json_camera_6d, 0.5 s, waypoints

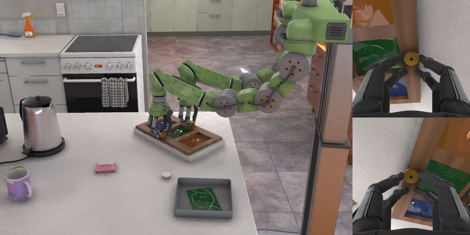R 57 18 2009, 2 91 42, -46 38 -80, 25, tips 18 -20 147, 18 21 147, -18 13 145, -18 -13 145. L -70 66 1904, 2 91 42, -82 25 -52, 27, tips 18 21 147, 18 -21 147, -18 -15 145, -18 17 146. Base. Camera 918, -1 -91 -42
{"right": {"position": [0.057, 0.018, 2.009], "rotation": [0.890, 0.179, -0.420, -0.456, 0.381, -0.804], "gripper": 0.025, "thumb": [0.018, -0.020, 0.147], "index": [0.018, 0.021, 0.147], "middle": [-0.018, 0.013, 0.145], "ring": [-0.018, -0.013, 0.145]}, "left": {"position": [-0.070, 0.066, 1.904], "rotation": [0.574, 0.333, -0.748, -0.819, 0.253, -0.516], "gripper": 0.027, "thumb": [0.018, 0.021, 0.147], "index": [0.018, -0.021, 0.147], "middle": [-0.018, -0.015, 0.145], "ring": [-0.018, 0.017, 0.146]}, "base": [0.000, 0.000, 0.000]}

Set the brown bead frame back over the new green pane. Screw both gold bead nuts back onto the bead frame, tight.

{"right": {"position": [0.074, 0.014, 2.017], "rotation": [-0.047, 0.416, -0.908, -0.999, -0.005, 0.049], "gripper": 0.009, "thumb": [0.018, -0.014, 0.144], "index": [0.018, 0.010, 0.143], "middle": [-0.018, 0.011, 0.144], "ring": [-0.018, -0.010, 0.144]}, "left": {"position": [-0.051, 0.067, 1.905], "rotation": [-0.507, 0.366, -0.780, -0.862, -0.198, 0.468], "gripper": 0.009, "thumb": [0.018, 0.011, 0.143], "index": [0.017, -0.006, 0.142], "middle": [-0.018, -0.006, 0.142], "ring": [-0.018, 0.007, 0.142]}, "base": [0.000, 0.000, 0.000]}
